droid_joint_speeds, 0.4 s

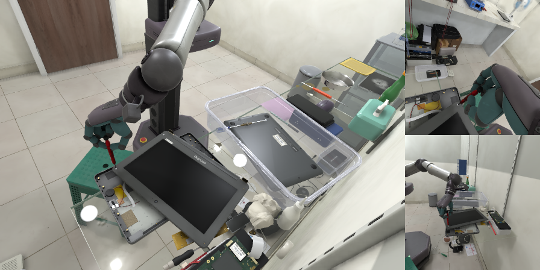R joints 34 73 -32 31 -9 74 97, 504 -565 95, 6 -11 -99, -71 -70 3, 1, tips 18 35 106, 19 55 108, 7 45 63, -11 44 56, -22 42 51. Torso joints 693. Camera 878 -664 503, -48 53 -70, 65 75 12

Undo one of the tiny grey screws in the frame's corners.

[-0.04, -0.28, 0.12, 0.57, -0.11, -0.71, -0.48, 1.00, 0.000, 0.000, 0.000, 0.000, 0.000, 0.000, 0.000, 0.000, 0.000, 0.000, 0.000, 0.000, 0.000, 0.000, 0.000, -0.001]
